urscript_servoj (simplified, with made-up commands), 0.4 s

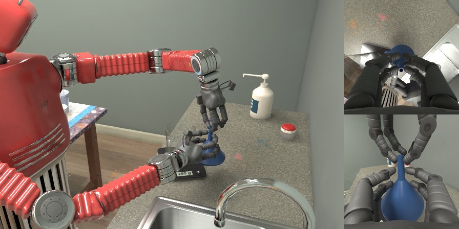R joints 56 -4 -73 67 123 -7 18, 551 326 197, 31 95 0, 95 -31 0, 18, tips 18 -19 144, 18 15 143, -18 27 146, -18 -27 146. L joints 88 50 -72 93 -104 105 -5, 563 341 248, 14 15 -98, 72 -70 0, 2, tips 19 9 145, 18 -9 145, -18 -14 147, -18 14 146. Torso joints 539. Camera 841 -622 794, -37 81 -45, 91 42 0
right: servoj([0.9851, -0.0768, -1.2759, 1.1692, 2.1483, -0.1197, 0.3118])
right: rq_move(219)
right: set_thumb([0.018, -0.019, 0.144])
right: set_index([0.018, 0.015, 0.143])
right: set_middle([-0.018, 0.027, 0.146])
right: set_ring([-0.018, -0.027, 0.146])
left: servoj([1.5290, 0.8714, -1.2508, 1.6187, -1.8144, 1.8353, -0.0926])
left: rq_move(250)
left: set_thumb([0.019, 0.009, 0.145])
left: set_index([0.018, -0.009, 0.145])
left: set_middle([-0.018, -0.014, 0.147])
left: set_ring([-0.018, 0.014, 0.146])
set_torso([0.539])

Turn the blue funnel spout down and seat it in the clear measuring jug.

right: servoj([0.9854, -0.0764, -1.2762, 1.1700, 2.1481, -0.1193, 0.3119])
right: rq_move(223)
right: set_thumb([0.018, -0.018, 0.144])
right: set_index([0.018, 0.013, 0.143])
right: set_middle([-0.018, 0.013, 0.142])
right: set_ring([-0.018, -0.013, 0.142])
left: rq_move(255)
left: set_thumb([0.019, 0.006, 0.144])
left: set_index([0.018, -0.005, 0.143])
left: set_middle([-0.018, -0.005, 0.143])
left: set_ring([-0.018, 0.005, 0.143])
